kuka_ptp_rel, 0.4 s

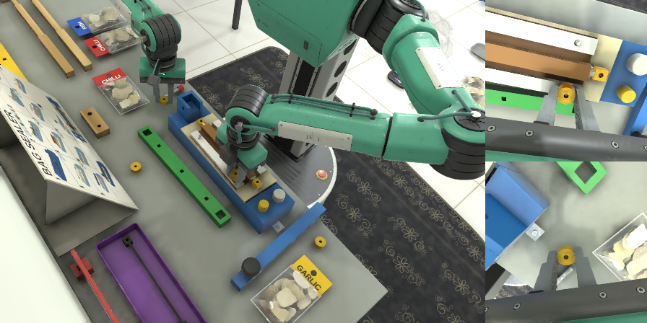R joints 80 38 -88 119 81 -90 -147, 471 -118 52, -1 0 -100, 75 -66 -1, 23. L joints 103 45 -109 114 95 -78 62, 524 196 94, -1 1 -100, 9 100 1, 23. Torso joints 536. Base. Camera 966 497 854, -50 -33 -80, -68 72 13

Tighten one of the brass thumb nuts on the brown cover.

R: PTP_REL {A1 -0.08, A2 0.00, A3 -0.06, A4 -0.03, A5 -0.11, A6 0.07, A7 -0.02}
R: GRIP(0.0)
L: PTP_REL {A1 -1.13, A2 0.31, A3 1.25, A4 0.19, A5 -0.95, A6 -0.69, A7 -51.12}
L: GRIP(0.0)
SET_torso({t1 0.9})
